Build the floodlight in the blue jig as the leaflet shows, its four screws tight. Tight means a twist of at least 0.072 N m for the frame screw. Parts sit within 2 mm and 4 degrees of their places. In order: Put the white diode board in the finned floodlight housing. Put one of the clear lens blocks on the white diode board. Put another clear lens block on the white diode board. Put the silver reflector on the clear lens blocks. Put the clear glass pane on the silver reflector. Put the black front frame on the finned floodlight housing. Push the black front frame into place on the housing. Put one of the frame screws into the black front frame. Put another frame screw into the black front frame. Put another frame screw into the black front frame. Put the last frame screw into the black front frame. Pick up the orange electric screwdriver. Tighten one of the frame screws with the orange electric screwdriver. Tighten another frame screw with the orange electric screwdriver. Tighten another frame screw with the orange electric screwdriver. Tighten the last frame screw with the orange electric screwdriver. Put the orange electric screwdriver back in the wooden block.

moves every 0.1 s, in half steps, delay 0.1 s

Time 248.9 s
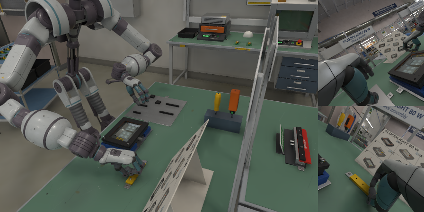C531 R466686419534594495593465487000t524547633i527569635m509554593e323615465 L467662533540583460442556558052t521478653i533406655m509406654e481637674

Rt501504498i501496498
Ri501497499m500500496
Ri500498500m500500496
Rm500500496
Ri500498500m500500496
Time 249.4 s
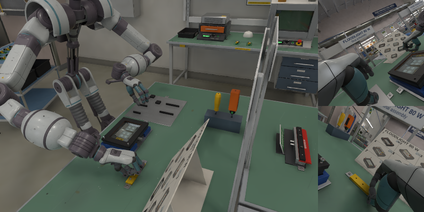C531 R466686419534594495593465487000t524548633i528566634m509554587e323615465 L467662533540583460442556558052t521478653i533406655m509406654e481637674

Rt500502499i500499500
Rt500501500m500500501
Rt500499500i500501500m500500503
hold
Rt500499500i500502500m500500501
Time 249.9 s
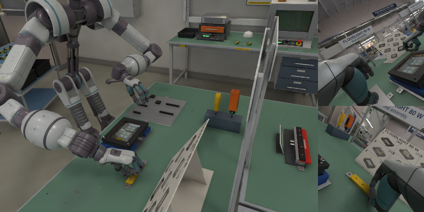C531 R466686419534594495593465487000t524547633i528566634m509554586e323615465 L467662533540583460442556558052t521478653i533406655m509406654e481637674

Rt500498500i500502500
Rt500496500i499504500
Rt500494500i499507501m500500502
Ri499507501m500500504
Rt500496500m500500503
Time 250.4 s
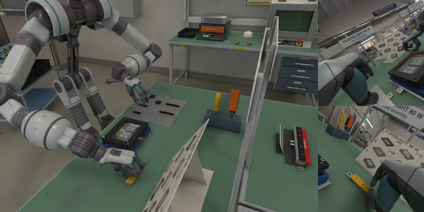C531 R466686419534594495593465487000t524543633i527573634m509554588e323615465 L467662533540583460442556558052t521478653i533406655m509406654e481637674

Rt500497501m500501504
hold
hold
R500498500
R500494500
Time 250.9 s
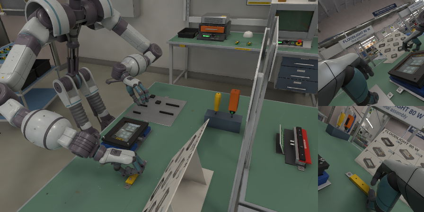C531 R466686419534594495593466487005t524540633i527576635m509555592e323615465 L467662533540583460442556558052t521478653i533406655m509406654e481637674

R500486500t501498501
R500480500t501500500
R500484500t500501500
hold
hold
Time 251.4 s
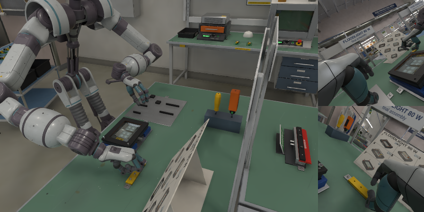C531 R466683419534594495593465487006t524539633i527576635m509555592e322613464 L467662533540583460442556558052t521478653i533406655m509406654e481637674

hold
R499498493
R497494488t500501500
R498492484
R498494484502500501500
hold
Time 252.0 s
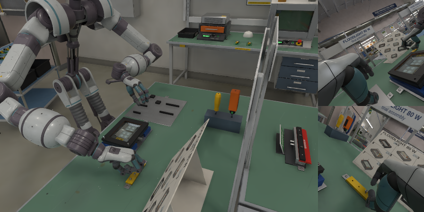C531 R466682417534594495593465487005t524540634i527576635m509555592e322613464 L467662533540583460442556558052t521478653i533406655m509406654e481637674

R499498497
hold
hold
R501510512e497494497
R501518522e496496500
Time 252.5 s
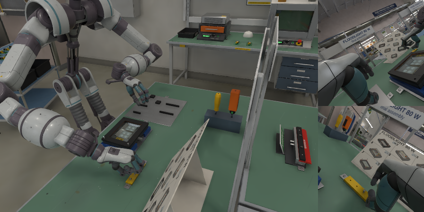C531 R465681416534594496593466487004t524541634i527576635m509555592e323613464 L467662533540583460442556558052t521478653i533406655m509406654e481637674

R502522521
R501516512
R500516504
R500510500
R503504499
